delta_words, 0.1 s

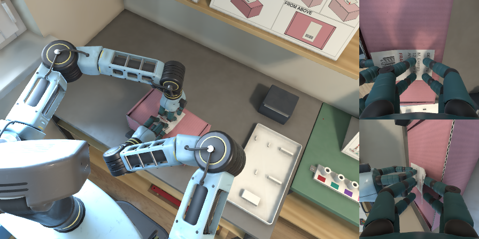R -27 809 413, 49 47 73, -26 88 -39, 14, tips 18 -14 131, 19 16 132, -19 16 130, -19 -15 131. L 18 821 477, 3 100 4, 59 -4 80, 11, tips 19 14 131, 19 -13 131, -19 -13 131, -19 13 131. Base. Camera 940, 5 88 48, 100 -5 0

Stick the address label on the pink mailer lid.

R left 6 near 9 ccw 4 open 4t500500500i500503499m500501501r500498499 L down 10 away 1 tipaway 0 open 6t500500500i500494503m500492503r500500500 B500500500
